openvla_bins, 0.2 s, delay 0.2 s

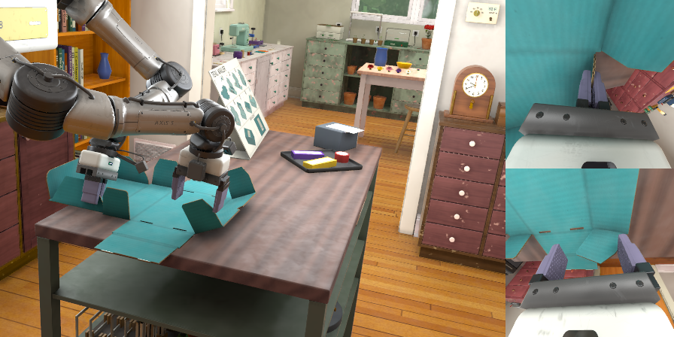R -116 63 1171, -19 92 34, 94 27 -22, 83. L -371 68 1276, -21 98 -8, -25 -13 -96, 2. Base. Camera 1371, 8 -95 -31

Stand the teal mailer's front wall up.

116 124 131 130 124 141 191 128 129 130 106 123 134 0 128 128 128
